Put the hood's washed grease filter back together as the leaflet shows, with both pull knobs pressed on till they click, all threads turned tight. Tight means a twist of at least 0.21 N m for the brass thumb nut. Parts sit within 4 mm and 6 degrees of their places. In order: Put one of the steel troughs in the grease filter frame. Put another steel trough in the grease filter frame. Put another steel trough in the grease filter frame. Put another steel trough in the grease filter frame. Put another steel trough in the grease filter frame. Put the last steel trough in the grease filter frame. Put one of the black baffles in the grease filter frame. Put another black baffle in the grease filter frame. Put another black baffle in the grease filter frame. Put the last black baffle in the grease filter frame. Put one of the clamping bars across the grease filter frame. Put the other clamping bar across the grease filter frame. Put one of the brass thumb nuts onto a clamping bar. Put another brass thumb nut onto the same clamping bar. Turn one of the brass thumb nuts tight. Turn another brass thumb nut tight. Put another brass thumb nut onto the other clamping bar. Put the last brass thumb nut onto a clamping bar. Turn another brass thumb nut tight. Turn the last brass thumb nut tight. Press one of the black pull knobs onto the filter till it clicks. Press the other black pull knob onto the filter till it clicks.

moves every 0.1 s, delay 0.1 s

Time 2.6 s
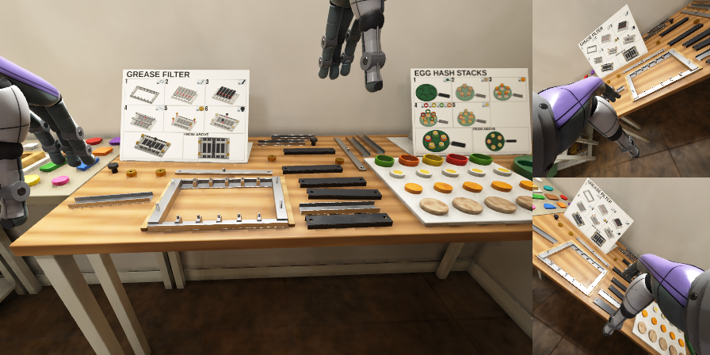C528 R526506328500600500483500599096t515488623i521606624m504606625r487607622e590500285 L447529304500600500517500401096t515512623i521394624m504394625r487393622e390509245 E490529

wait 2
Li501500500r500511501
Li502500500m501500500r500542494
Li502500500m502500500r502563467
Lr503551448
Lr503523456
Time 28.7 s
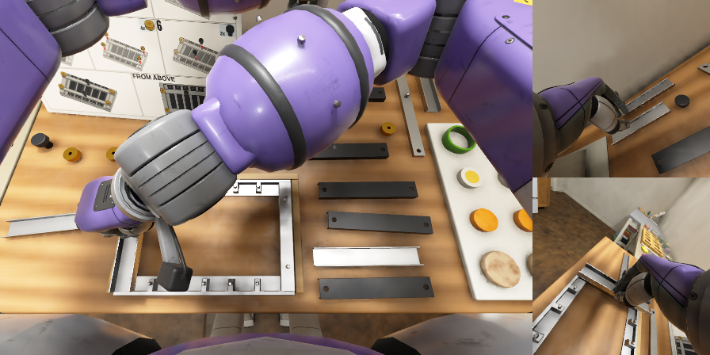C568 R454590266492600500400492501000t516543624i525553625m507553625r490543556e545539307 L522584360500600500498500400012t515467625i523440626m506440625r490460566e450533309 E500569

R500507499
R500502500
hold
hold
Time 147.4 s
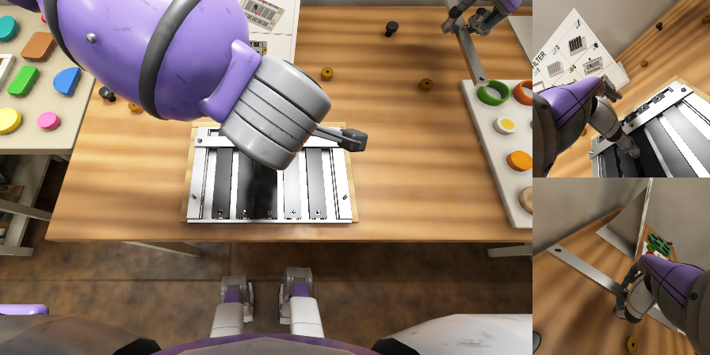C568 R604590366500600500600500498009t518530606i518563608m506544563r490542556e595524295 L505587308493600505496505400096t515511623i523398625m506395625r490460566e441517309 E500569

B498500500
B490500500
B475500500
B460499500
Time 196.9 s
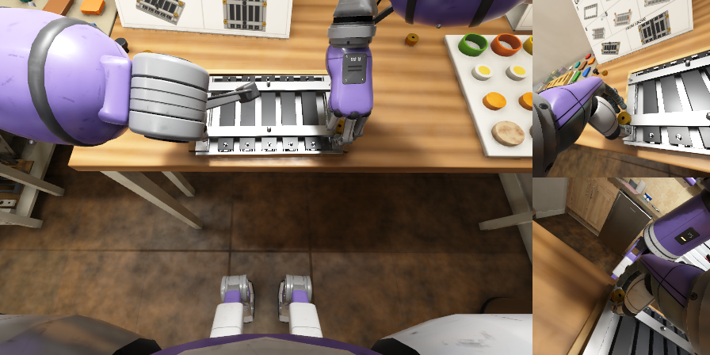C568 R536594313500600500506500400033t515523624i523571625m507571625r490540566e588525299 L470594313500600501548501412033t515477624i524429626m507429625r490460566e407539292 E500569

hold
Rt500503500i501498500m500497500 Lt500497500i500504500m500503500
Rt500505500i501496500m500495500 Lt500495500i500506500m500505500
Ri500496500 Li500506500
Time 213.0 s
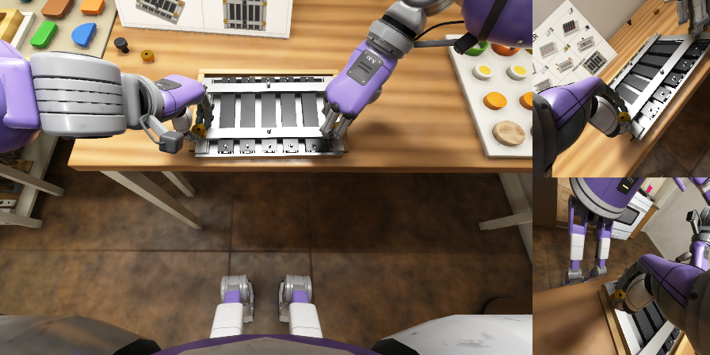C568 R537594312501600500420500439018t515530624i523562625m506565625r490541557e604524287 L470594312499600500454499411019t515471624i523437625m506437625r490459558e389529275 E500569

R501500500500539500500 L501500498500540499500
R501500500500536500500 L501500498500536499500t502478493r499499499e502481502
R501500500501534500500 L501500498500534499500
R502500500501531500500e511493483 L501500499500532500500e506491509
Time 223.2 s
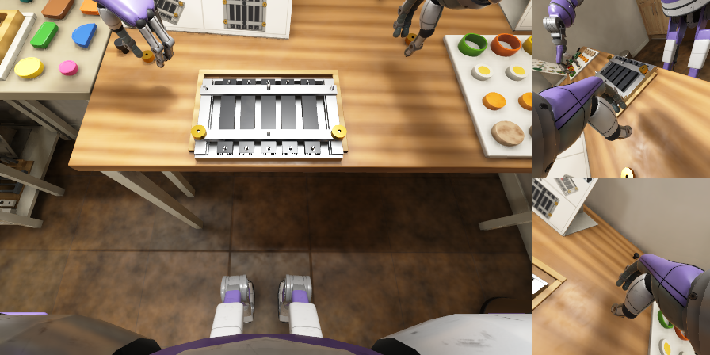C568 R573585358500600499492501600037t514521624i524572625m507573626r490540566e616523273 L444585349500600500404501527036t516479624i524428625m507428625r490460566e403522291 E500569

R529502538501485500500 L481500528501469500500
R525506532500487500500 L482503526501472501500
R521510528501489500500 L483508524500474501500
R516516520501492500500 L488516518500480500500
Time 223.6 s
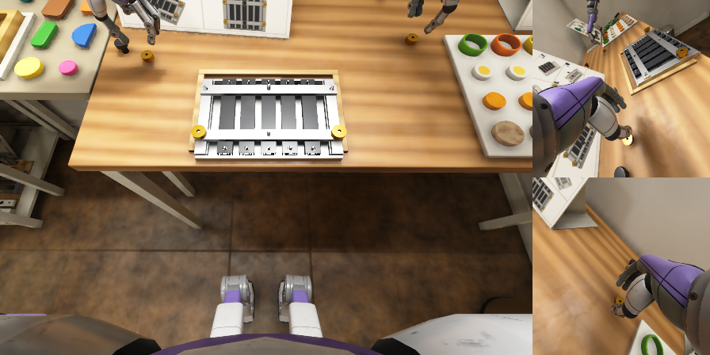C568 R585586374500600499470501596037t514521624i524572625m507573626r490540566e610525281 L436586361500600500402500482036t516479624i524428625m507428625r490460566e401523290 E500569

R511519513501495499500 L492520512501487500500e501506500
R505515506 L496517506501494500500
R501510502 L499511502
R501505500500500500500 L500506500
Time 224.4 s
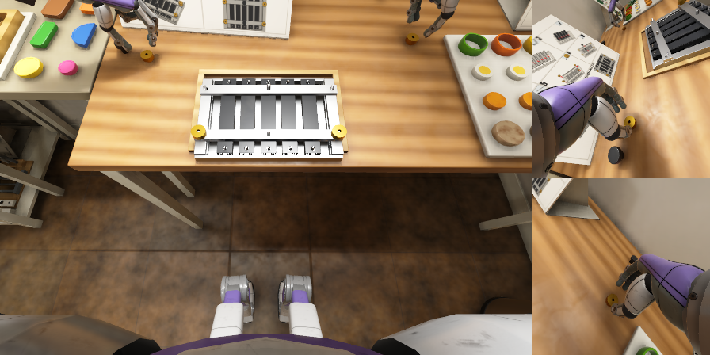C568 R590594380500600500462500593037t514521624i524572625m507573626r490540566e604531287 L432594367500600500408500461036t516479624i524428625m507428625r490460566e402527291 E500569

R500515501 L500516501i500499500
R500517501 L500517501
R499514500 L501514500
R500509500 L500508500
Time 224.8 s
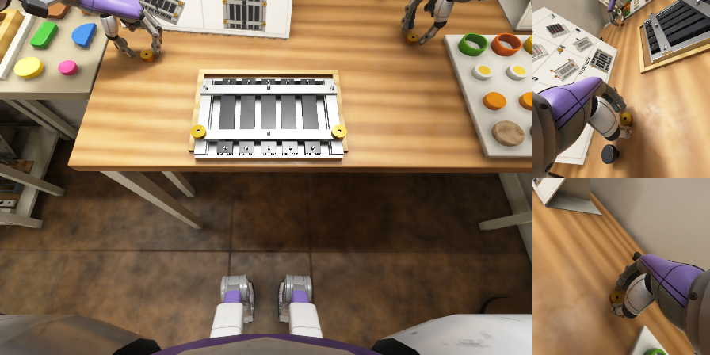C568 R590600381500600500462500593037t515521624i524573625m507573626r490540566e602534288 L432600367500600500408500461038t515479624i524427625m507427625r490460566e404530291 E500569

R500504500 L500504500
hold
hold
hold
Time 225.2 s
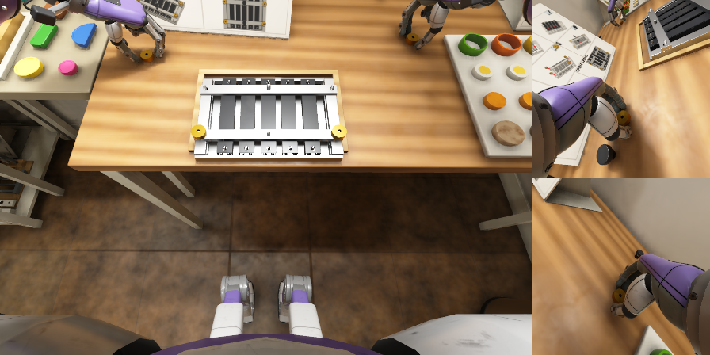C568 R590602381500600500462500593037t515521624i524573625m507573626r490540566e602536288 L432602367500600500408500461038t515479624i524427625m507427625r490460566e404531292 E500569

Rt500504500i500495500m500494499 Lt500496500i500505500m500504500
hold
Rt500504500i500495500m500494500 Lt500496500i500505500m500504500
Rt500503500i500495500m500495500 Lt500497500i500505500m500504500
Rt500503500i500495500m500495500 Lt500497500i500505500m500504500
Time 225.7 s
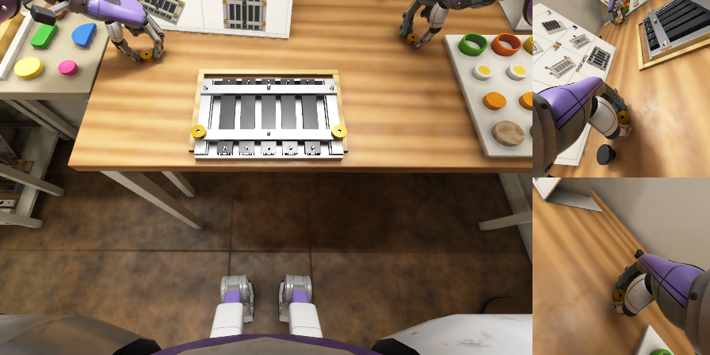C568 R590602381500600500462500593027t515525624i524568625m507566625r490540566e602536288 L432602367500600500408500461029t515475624i524432625m507431625r490460566e404531292 E500569

Rt500503500i500495500m500495500 Lt500497500i500505500m500504500
Rt500499500i500495500m499500500 Lt500497500i500505500m500504500
Ri500495500 Lt500501500i500501499m500504500
Ri500494500m500501499 Li499502499m499500500
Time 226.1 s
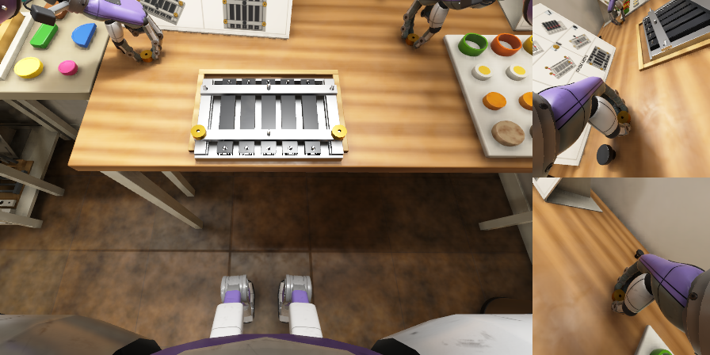C568 R590602381500600500462500593023t515525624i524562626m506564626r490540566e602536288 L432602367500600500408500461022t515474624i524437626m507435625r490460566e404531292 E500569

Rt500501500i499499500m500499500 Lt501493499i499504499m500502499r500500499
Rt500508499i499498499m500496499r500500499 Lt501486497i499506499m500504498r500500497
Rt501510498i499498498r500500497 Lt501484496i499507498m500506498
R500499500 Lt501485496i499508498m499507498r500500497
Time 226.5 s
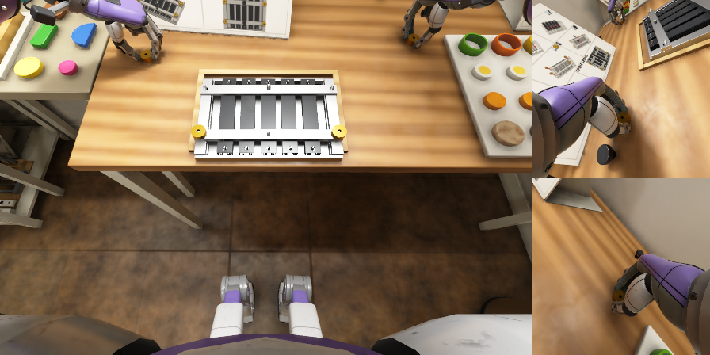C568 R590602381500600500462500593021t515526624i524560626m506563625r490540565e602536288 L432602367500600500408500461020t515472624i524438625m507436625r490460564e404531292 E500569

R500497500t501509498i499495498m500496498r500500497 L500499500r500500497
R500493500t500510498m500495498r500500497 L500497500i499508498m500507497
R500488500t500511498i499494499m500494498 L500494500t502485496m500507497r500500497
R499481500500499500500t500512497i499493498m500494498r500500497e504488498 L500491500
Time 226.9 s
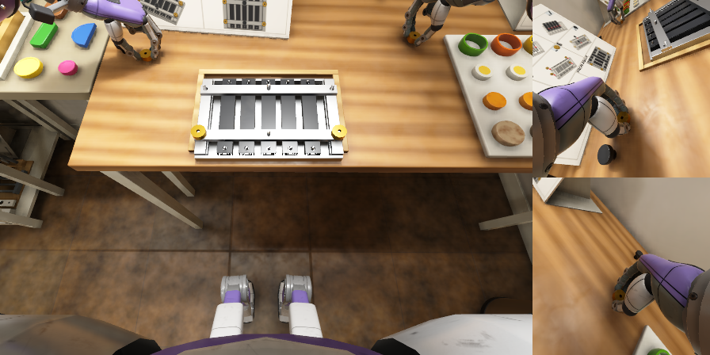C568 R590600380500600500462500593020t516527624i524560625m506563625r490540561e602535287 L432602367500600500408500461019t515472624i524439626m506437625r490460561e404531292 E500569

R498474499500497500500m500493498e505485497 L500489500r500499497
R495473496500493500500t501513497r500501497e505487497 L500486499500499500500
R492476493500489500500 L501482499500498500500
R488481490500483500500r500501498 L503481498500497500500r500499499
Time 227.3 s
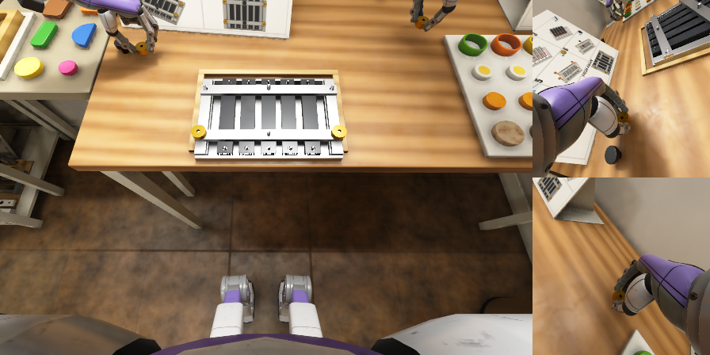C568 R588590379501600500455500589019t515527624i524559625m506562625r490541558e604530287 L432596367500600500408500460019t515472624i524439626m506437625r490459557e403528291 E500569

R484487487500477501500t501514496m500493497r500501499 L506481496500495500500e490484492
R480492485500473501500t501515496i499493498m499492497r500501499 L508482494500491500500e488482489
R479497484499472500500t501517495i499492497m499491496r500501499 L510485492500488500500t502484495i498508497m500507497r500499499e487483487
R478498483499470500500r499501499 L513487490500486500500t502483495
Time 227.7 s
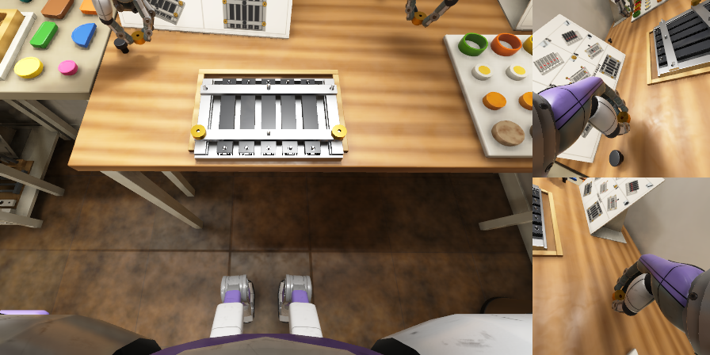C568 R581585374500600501427500568019t515527624i524559625m506562625r490542557e605529286 L435588365499600500413499450019t515472624i524439625m506437625r490458557e398522287 E500569

R478502482499470500500 L515493488499484500500
R478499483500470500500i498493498 L518494487500482499500m499508497
R478500483500470500500e488500510 L519498485500480499500
R478500483499470500500e485498513 L519499485500480500500e496485492
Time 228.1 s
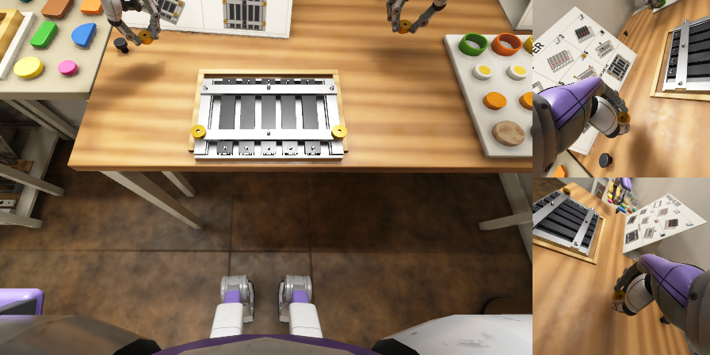C568 R571584366500600501404500529018t515527624i524559625m506562625r489543556e601531289 L442585360499600500429499430019t515472624i524439625m506437625r490457556e394514282 E500569

R478500483499470500500 L520499485500480500500e498493496
R477501483499470500500 L520500485500479499500e498501497
R478500483500470500500 L519499485500479499500e499503499
R479499483500471500500 L518499486500479500500e503502504
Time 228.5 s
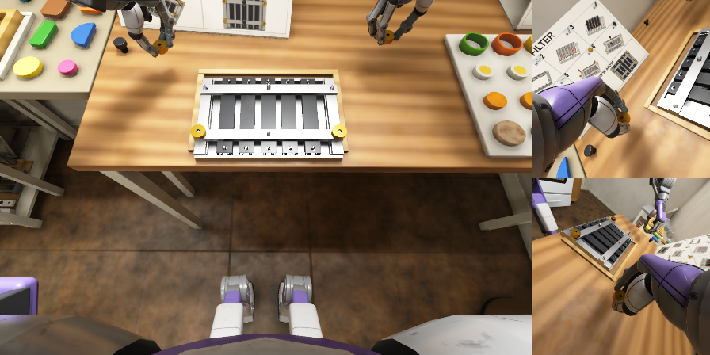C568 R561584358500600500401500483019t515527624i524559625m506562625r489543556e595530294 L451584353500600500453500412019t515472624i524439625m506437625r490457556e392510279 E500569

R478500482499470500500 L519500486500479500500e507500508
R479501483499471500500 L519500487500479500500
R478499484500471500500 L520499487500479500500
R477501482499470500500 L519501485500479500500
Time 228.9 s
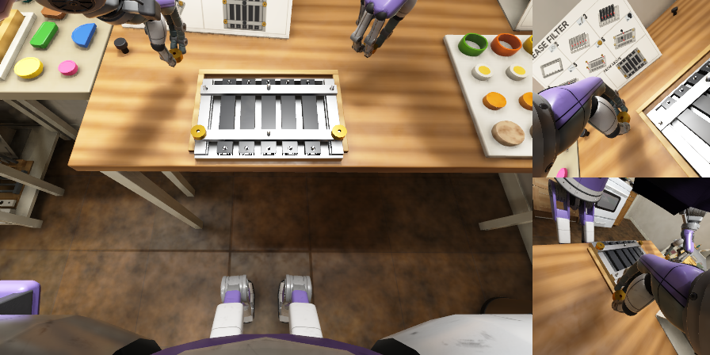C568 R552585351500600500419500441019t515527624i524559625m506562625r489543556e589530298 L459585347500600500483500401019t515472624i524439625m506437625r490457556e395511282 E500569

R478499483499470499500 L518499486500480500500
R478500483500470499500e483497508 L518501486500481500500
R479500483500471500500e485496507 L515504489500484500500
R481502485499474500500e485499506 L512507491500488500500
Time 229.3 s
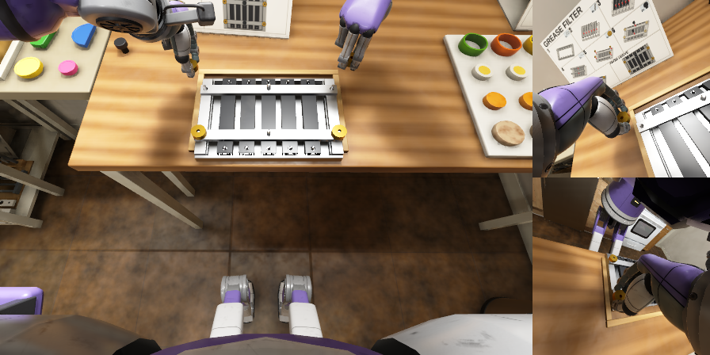C568 R542585343500600500453501412018t515527624i524559625m506562625r489543556e582531302 L467585341500600500512500401019t515472624i524439625m506437625r490457556e402512289 E500569

R484508488499479500500e487503505 L508510494500492500500
R489511492500486500500 L505510497500496500500
R495511496500493500500 L502508498500498500500
R499508498t500516495 L501504499
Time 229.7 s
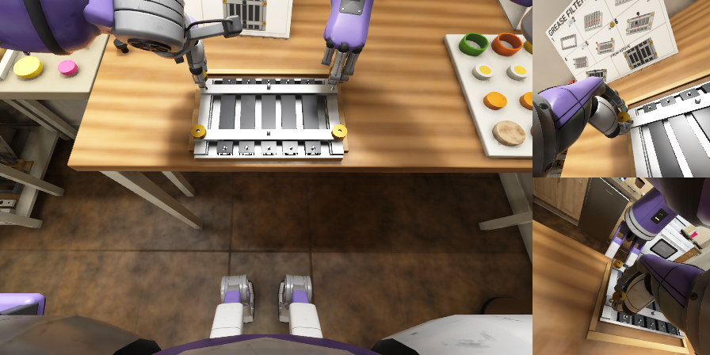C568 R536588339500600500479500402018t515527624i524559625m506562625r489543556e576531304 L470589338500600500523500403019t515472624i524439625m506437625r490457556e407514294 E500569

L500502500
R500501500
hold
hold
R501501499 L500502501
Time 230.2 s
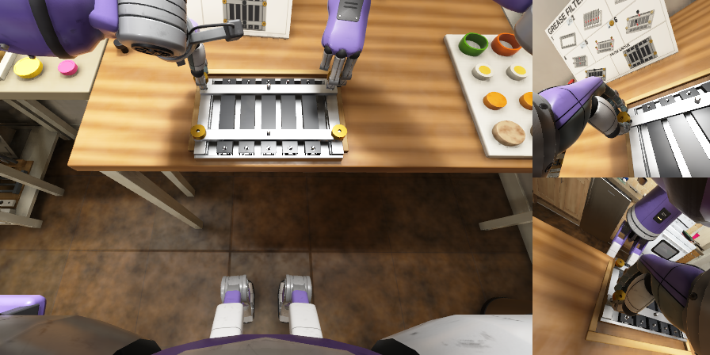C568 R536589338500600500480500402018t515527624i524559625m506562625r489543556e576532304 L470589338500600500523500403019t515472624i524439625m506437625r490457556e407514294 E500569

R502503498 L501504501
R502506498 L501506501e503500502
R501508499 L500508501
R500508500 L500507500
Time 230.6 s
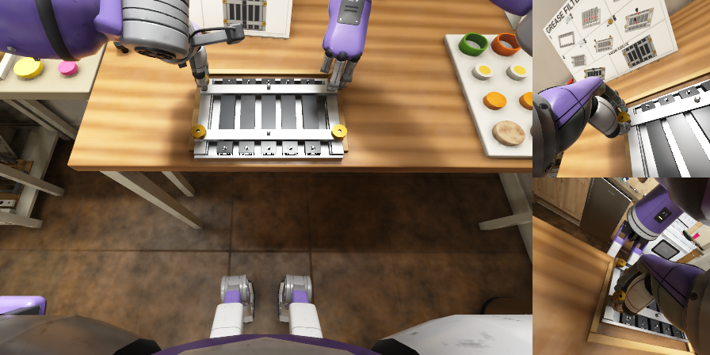C568 R536591338500600500480500402018t515527624i524559625m506562625r489543556e577533304 L470591339500600500523500403019t515472624i524439625m506437625r490457556e408515295 E500569

R499507500 L500506499
R500504500 L500504500
R500502500
hold
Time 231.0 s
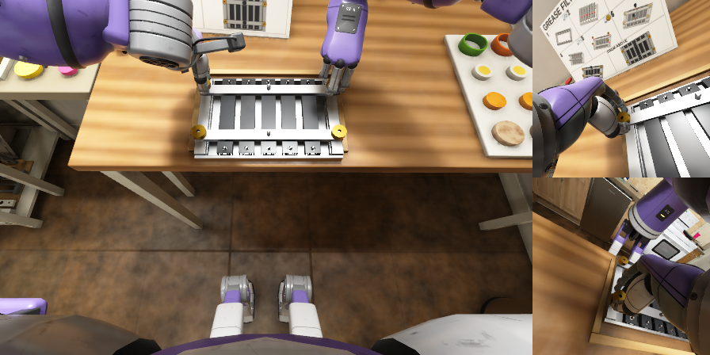C568 R536594338500600500480500402018t515527624i524559625m506562625r489543556e576534304 L470594339500600500523500403019t515472624i524439625m506437625r490457556e408516295 E500569

hold
hold
R499501500500515500500t500519495i499491497m500490496 L500501500500515500500t501481494i499509497m500509496
R499501500500532500500t500521493i498490496m500489495 L500501500500531500500t502479493i499510497m500510496e480495484
R499501500500542500500 L500501499499542500500t502478493
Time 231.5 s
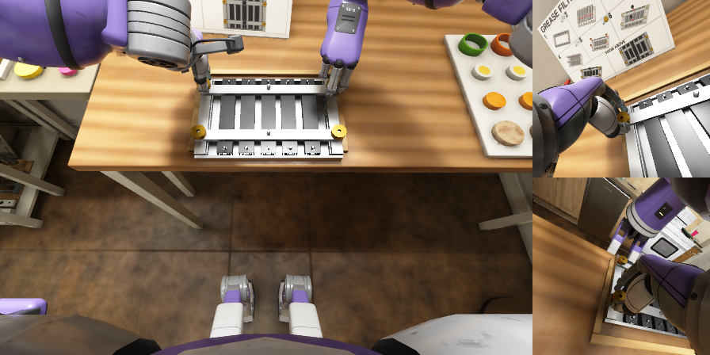C568 R536594338500600500471500404018t515527624i524559625m506562625r489543556e578535303 L470594339500600500515500401019t515472624i524439625m506437625r490457556e407516294 E500569

R499501500500545500500t500522493i498491497e537502480 L500501499499546500500i498510497m500510496e480490480
R499501501500544501500t501522493 L500501499500545499500
R499500501500541501500 L500502498500541499500e501477496
R499500501500535501500 L501502498500534499500
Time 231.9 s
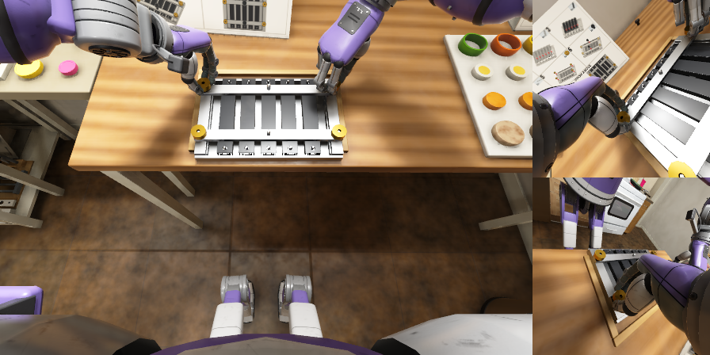C568 R536594338501600500420500441018t514527624i524559625m506562625r489543556e592536295 L470594339500600500452500412018t515471624i524439625m506437625r490457556e399512287 E500569

R499501501500526501500e515501489 L500501499500525500500e516473507
R500500501500518500500e507500494 L500501500499518500500e511486505
R500500501501516500500e512496491 L500501501499516500500
R500501501501516501500 L500501500500516500500
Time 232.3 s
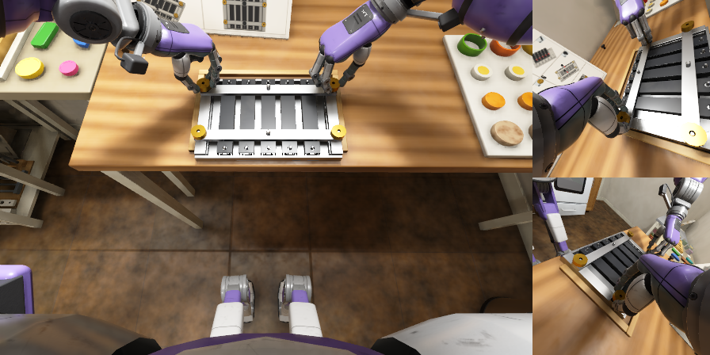C568 R535595338501600499402500478018t514527624i524559625m506562625r489543556e600537289 L470595339500600500421500439018t514471624i524439625m506437625r490457556e403502289 E500569

R500500500501516501500 L500501499500516500500e484533494
R500501501500521500500 L500501500500522500500e486541495
R500501501500531499500 L500501499500532500500
R500501501500537500500 L500501499500538500500
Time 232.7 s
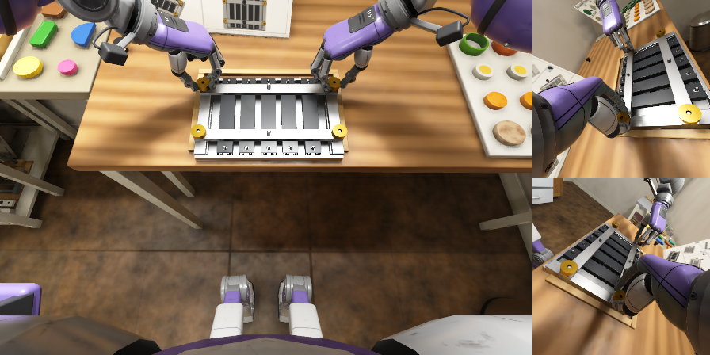C568 R535594338500600500400500506018t514527624i524558625m506562625r489543556e606534284 L470594338500600500407500462018t514471624i524439625m506437625r490457556e398514286 E500569

R500501501500539501500 L500501499500540500500
R500501501500539500500 L500501499500539500500
R500501501500539500500 L499501499499539500500
R501501501500539500500t503522493 L499501499499540501500
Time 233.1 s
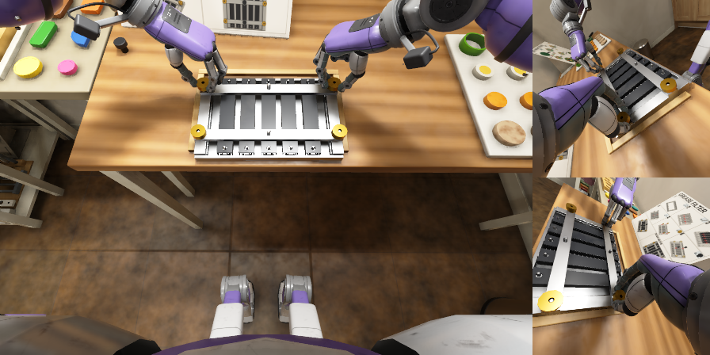C568 R535594338501600500419500559018t514528624i524558625m506562625r489543556e611532278 L470594338500600501402500518018t514472624i524439625m506437625r490457556e403524291 E500569

R501501501500541500500 L500501499500542501500e534504522
R501501501500545500500 L500501499500544501500
R501501502500548500500 L499501499500547501500
R501501501500548500500 L499501499500548501500e541497519
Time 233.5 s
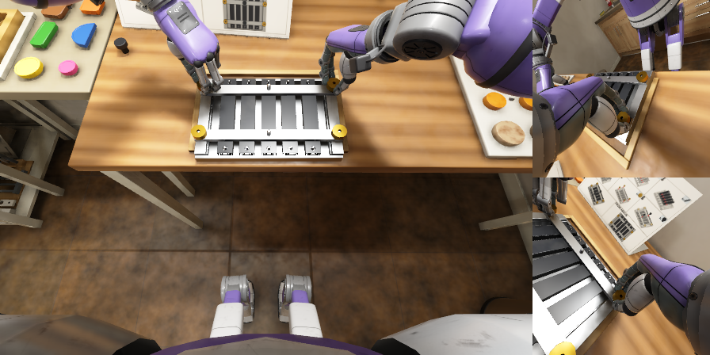C568 R535594339500600500469500595018t514528624i524559625m506563625r489543556e609536280 L470594338501600500432500573018t514472624i524439625m506437625r490457556e417527300 E500569

R501500501500548500500 L499501499500549501500
R501500501500544499500e469512524 L499500500500544502500e532495511
R501500500500537499500 L499500500500536502500
R501500500499521499500 L500500500500521502500
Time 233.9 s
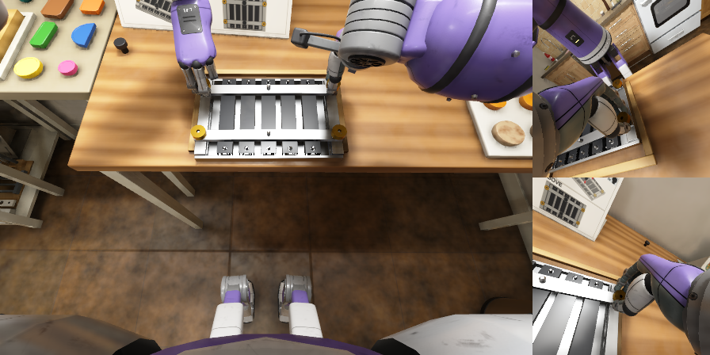C568 R535594339499600501537500593018t514528624i524558625m506562625r489543556e598542289 L469594338502600500494500600018t515472624i524440625m506438625r490457556e432526307 E500569

hold
hold
Rt502516496i499493498m500492497 L499501499t501483495i499506498m500506497
Rt501505499i500498499m500497499 Lt500495499i500502499m500502499
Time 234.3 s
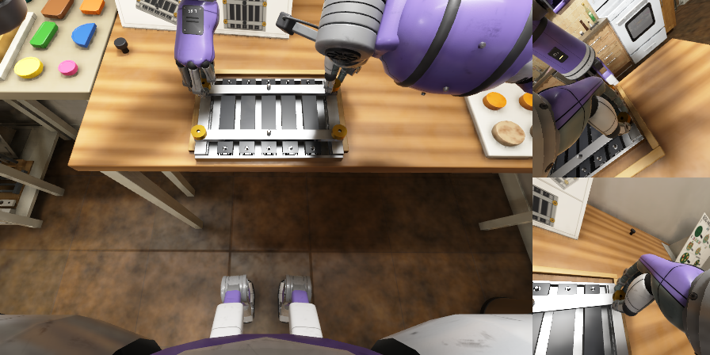C568 R536594339500600500553500585019t515527624i524559625m506563625r489543556e594544292 L470594338501600499512501599019t515473624i524440625m506438624r490457556e435526307 E500569

Rt500499500i500501500m500501500 Lt500501500i500499500m500499500
R500500500500497500500t500499500i500502500 L499501499501497501500t500501500i500498500m500498500
R499500500500483500500t500499500i499502500m500502500 L499500500501483501500t500501500i500498500m500498500
R499500499500468500500t500498500i500502500m500503500e524489484 L500500500500467500500t500501500i500497500m500497500e481500495
R500500499500457500500t500494500i500508500m500506500r500499502 L500500500500457500500t500505499i500492500m500494500r500501502
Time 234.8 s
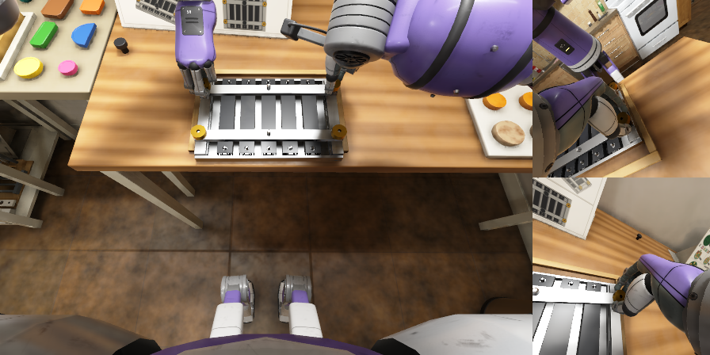C568 R535594339500600500538500593023t515525624i524561625m506565625r489543556e596543290 L469594338500600500495500600024t515475624i524438625m506436625r490457556e433526307 E500569

R500500499500450500500t500495500i500509500r500499505 L500499500500450500500r500501505
R499500498500448500500t500497500m500504500r501497506e528484475 L500499499500448500500t500502500m500496501r500503506e457498481
R499499498500449501500t500501500r501498506 L500499500500450500500t500499501r500502506
R500499499500454501500t500502500r501499505e512477491 L500499500500455499500i500499500r500501505e462494478
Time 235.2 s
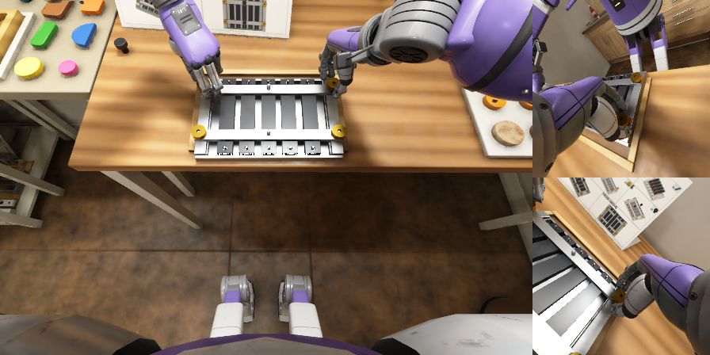C568 R535594339501600499466501594035t515520624i524570625m506570625r490540561e608537281 L470594338499600500430500571034t515479624i524430625m506430625r490459561e419526302 E500569

R500500500500460501500t500502500e505471500 L500499500500460499500t500498500
R500499501500464501500r500500502e499475505 L500499501500463500500r500500502
R501499501500465501500 L500499501501464500500
R501499500499466501500 L500500500501465499500r500500501
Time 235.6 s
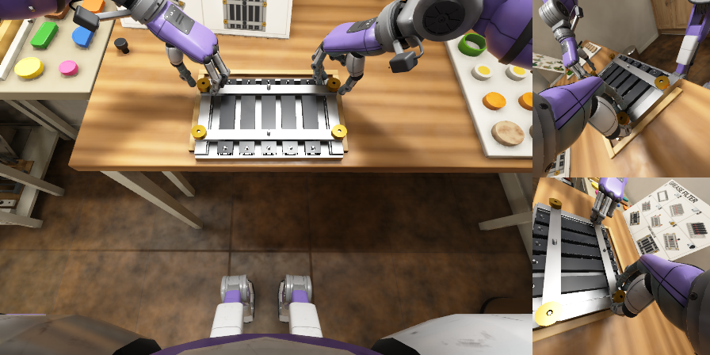C568 R535594338501600500419501559033t515522624i524570625m506571625r490540565e611527280 L470594338499600499402499518033t515477624i524429625m506429625r490460565e405523293 E500569

R500499500499466501500e491503511 L501499500501466499500
R500499500500469501500 L500499500500470500500e490483490
R500499500501473501500 L500500500500474500500
R500500500500474500500 L500500501500475500500e501476498
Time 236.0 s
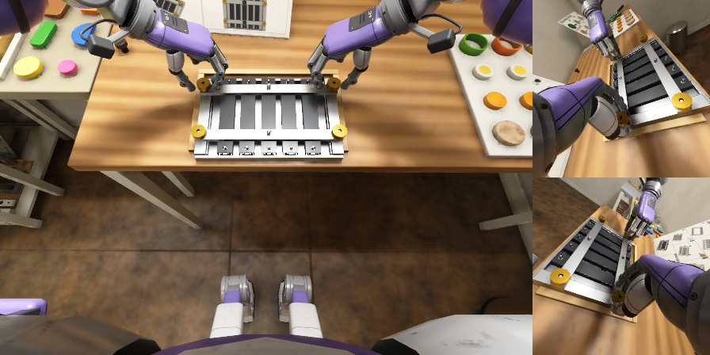C568 R535593338500600500401500514033t515522624i524570625m506571625r490540566e607527284 L470594338499600500405499470033t515477624i524429625m506429625r490460566e398518287 E500569

R500501499500475499500 L500500500500475500500e504477500
R500500500500476500500 L500499500500476500500e502487499
R500500500500477500500 L501499499500477499500e496501496
R500501500500477500500 L501501500500476500500e492517495
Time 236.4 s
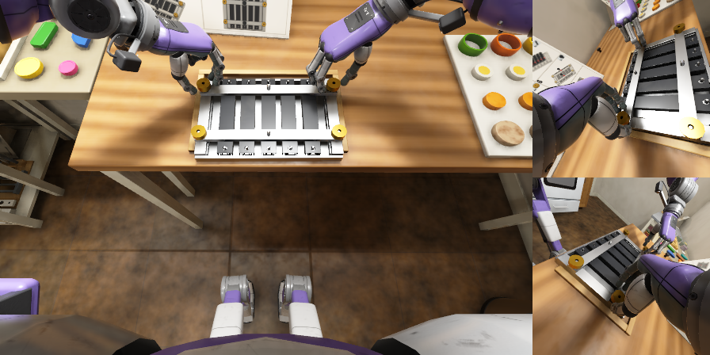C568 R535594338499600500403499477033t515522624i524570625m506571625r490540566e601530289 L470594338500600500421500438033t515477624i524429625m506429625r490460566e398509286 E500569

R500500500500476499500 L500500501500475500500e492525495
R501500500500471499500 L499500501500471500500e495529497
R501500501500460499500 L499500501500460500500
R501500501500452500500 L499499502501451500500
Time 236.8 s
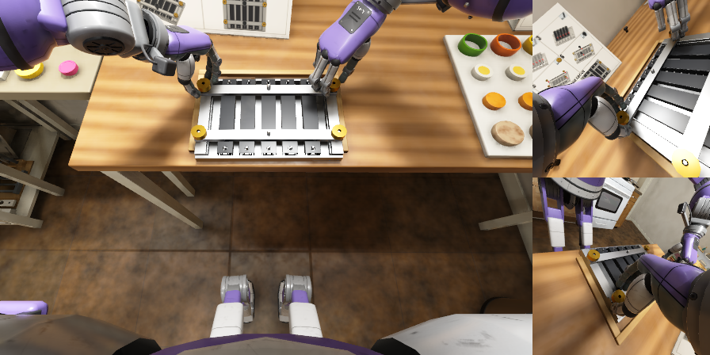C568 R536594338500600500421500438033t515522624i524570625m506571625r490540566e593531296 L470594338500600499454499411033t515477624i524429625m506429625r490460566e395519284 E500569

R501500501500449500500e458497521 L500499502501448500500e525512524
R501500501500451499500 L500500501500451500500
R500499501501455499500 L500500500500454501500
R500500501501468499500 L500500499500467501500e527505519
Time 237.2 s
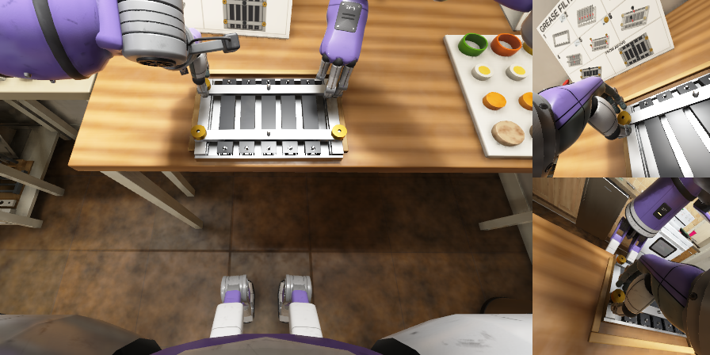C568 R536594338499600500484499401033t515522624i524570625m506571625r490540566e576531304 L470594339501600500527500404033t515477624i524429625m506429625r490460566e404525292 E500569

R500500501500483499500 L501500499500484501500
hold
L500501500499499501500
hold
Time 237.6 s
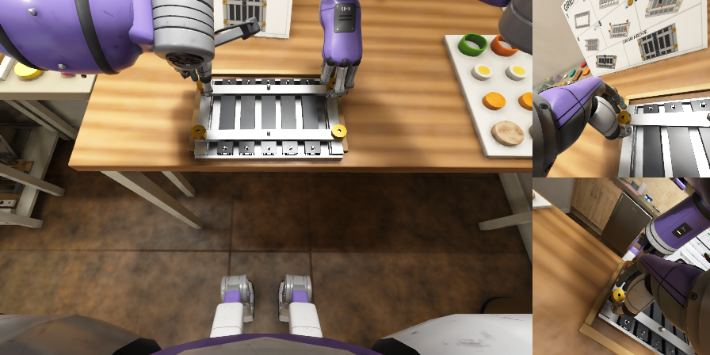C568 R536594338500600499506499400033t515522624i524570625m506571625r490540566e571530306 L470594338500600500548500412033t515477624i524429625m506429625r490460566e411527297 E500569

L500500500
hold
Rt500502500i500498500m500498500 Lt500498500i500502500m500503500
Rt500505500i500495500m500495500 Lt500496500i500504500m500505500
Ri500495500 Lt500496500i500504500m500505500
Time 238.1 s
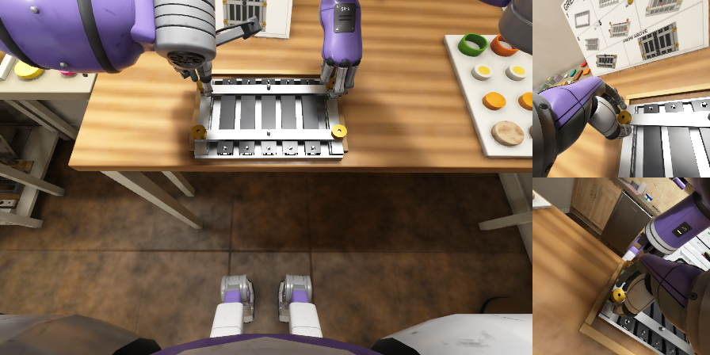C568 R536594339500600500506500400031t515523624i524569625m506570625r490540566e571530306 L470594338500600500548500412031t515476624i524430625m506431626r490460566e411527297 E500569

Rt500504500i500495500m500495500 Lt500496500i500504500m500505500
Rt500504500i500495500m500495500 Lt500496500i500504500m500505500
Rt500504500i500499500m500495500 Lt500501500i500504500m500506500
Rt500499500m500498500 Li500505500m500501499
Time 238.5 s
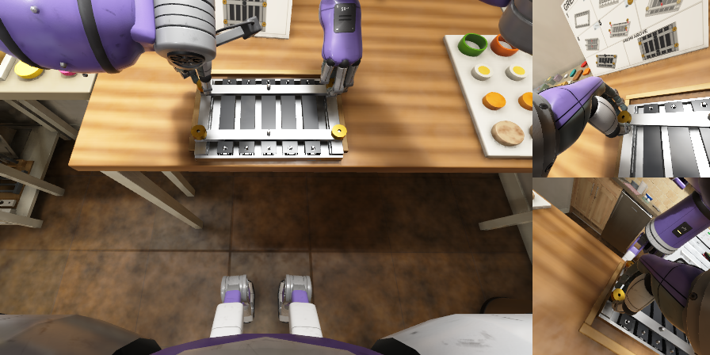C568 R536594339500600500506500400022t515527625i524565626m506564626r490540566e571530306 L470594338500600500548500412022t515473625i524435625m506437626r490460566e411527297 E500569

Rt501508498i499494498m500497498 Lt501492498i499503499m500504498r500500499
Rt501516495i498490497m500493497r500500497 Lt501483496i498506498m500508496r500500497
Rt501516495m500493497 Lt502479494i498508497m499510496
R500500500500502500500i499490497r500500497 L500500500500502500500t501485496i499507498m499508497r500500497
R500500500500515500500r500500497 L500500500500515500500t502485496i499508498r500500497
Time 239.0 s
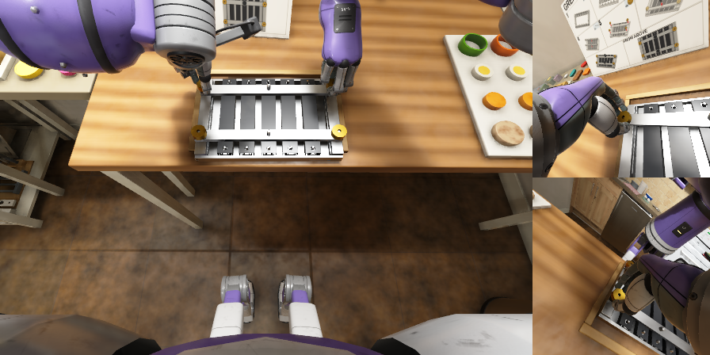C568 R536594339500600500506500400020t515529624i524564625m506563625r490540563e571530306 L470594338500600500548500412019t515471624i524436625m506438625r490460563e411527297 E500569

R501500500500531500500e518500495 L500500500500531500500m500508497
R501500500500542500500t503515496m499493497r500500497 L501500500500542500500t501484495i499508497r500500497
R501500500500549500500t504516496m499492497r500501497 L501500500500549500500t501483495i499509497m500508496e469489474
R501500500500551500500t505518495i497489497m499491497 L501500500500551499500t501481494i499510497m500510496r500499497
